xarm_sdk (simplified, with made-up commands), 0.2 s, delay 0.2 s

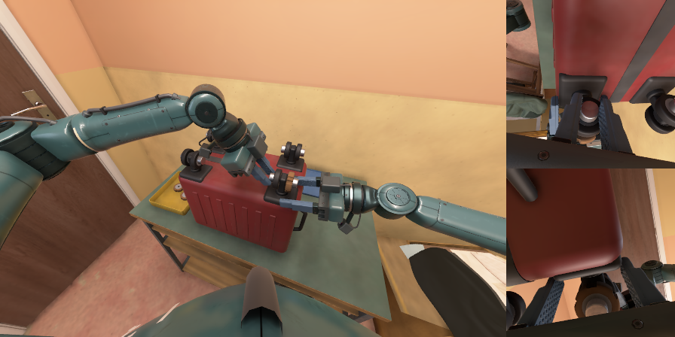R 401 -75 273, 30 92 -23, -95 31 0, 68. L 418 -21 309, 7 -54 -84, 91 -30 27, 21. Base. Head 2 41. Camera 114 4 591, 76 2 -65, 3 -100 0
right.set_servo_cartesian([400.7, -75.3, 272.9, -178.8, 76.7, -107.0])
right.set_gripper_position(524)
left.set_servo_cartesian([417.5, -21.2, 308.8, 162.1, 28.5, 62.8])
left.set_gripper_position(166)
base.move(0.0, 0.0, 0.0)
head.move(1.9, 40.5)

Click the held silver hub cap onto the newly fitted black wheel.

right.set_servo_cartesian([399.7, -79.3, 272.9, -177.5, 76.8, -106.1])
right.set_gripper_position(447)
left.set_servo_cartesian([418.4, -19.1, 308.8, 162.0, 28.5, 62.8])
left.set_gripper_position(289)
base.move(0.0, 0.1, 0.0)
